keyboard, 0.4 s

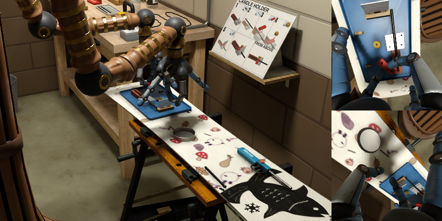R 36 764 1633, 0 100 0, -48 0 87, 28, tips 0 -24 179, 146 0 158, 0 24 179, -146 0 158. L -77 803 1871, 2 99 -12, -41 -10 -91, 14, tips 0 16 163, 129 0 170, 0 -17 162, -129 0 169. Base. Camera 1654, 0 44 90, 100 0 0

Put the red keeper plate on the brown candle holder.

L> a7 r1 s43 q35 x14
